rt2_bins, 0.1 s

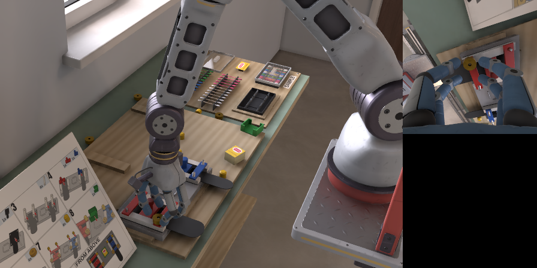R 644 191 79, 0 0 -100, 95 -30 0, 30, tips 18 -23 146, 18 23 147, -18 23 146, -18 -23 146. Camera 245 1003 899, 30 -77 -56, -91 -40 6

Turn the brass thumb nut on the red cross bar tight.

0 127 127 125 128 128 128 193 128 128 128 128 128 128 128 128 128 128 128 128
